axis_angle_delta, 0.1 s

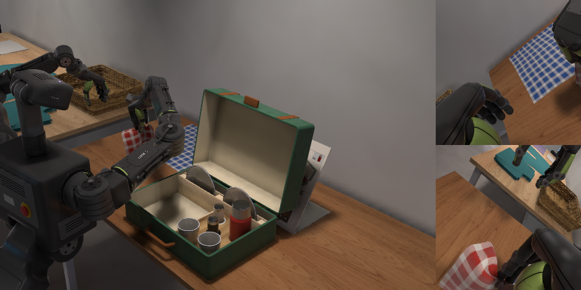R 530 125 172, -1 0 -100, 14 99 0, 0, tips 16 30 124, 20 45 124, 4 46 125, -12 47 122, -28 49 109. L 499 313 244, -1 0 -100, -99 17 1, 50, tips 15 -14 125, 21 -79 125, 4 -79 125, -13 -80 122, -28 -82 109. Base. Camera -696 -1196 1021, 71 54 -46, 61 -79 1

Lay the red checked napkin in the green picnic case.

right position: -1.9 -2.2 -0.1; rotation: 0.49 -0.62 -0.61 0.1; gripper: 0.0; thumb: 0.1 1.7 -0.6; index: -0.1 -0.7 -0.3; middle: 0.1 -0.4 -0.1; ring: 0.0 0.0 0.0; little: 0.0 0.0 0.0
left position: 0.0 -0.1 0.0; gripper: 5.0; thumb: 0.0 -0.1 0.0; middle: 0.0 0.0 0.0; ring: 0.0 0.0 0.0; little: 0.0 0.0 0.0
base: 0.0 0.0 0.0
